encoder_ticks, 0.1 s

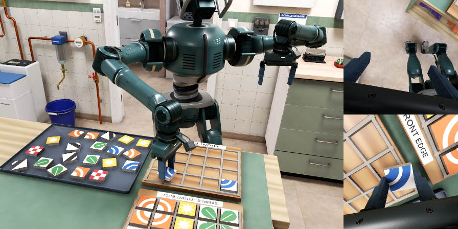R joints 100 39 -116 78 -78 73 -11, 547 -264 64, 0 -1 -100, 72 -70 1, 47. L joints 116 65 -90 128 -66 102 -126, 319 241 245, 0 1 -100, -22 -98 0, 110. Torso joints 404. Base. Camera 1247 -456 640, -85 25 -46, 26 96 3
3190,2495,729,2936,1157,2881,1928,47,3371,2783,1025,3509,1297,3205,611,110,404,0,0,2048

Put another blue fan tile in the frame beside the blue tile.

3165,2397,756,2868,1165,2891,1886,38,3371,2784,1025,3509,1296,3205,610,110,404,0,0,2048
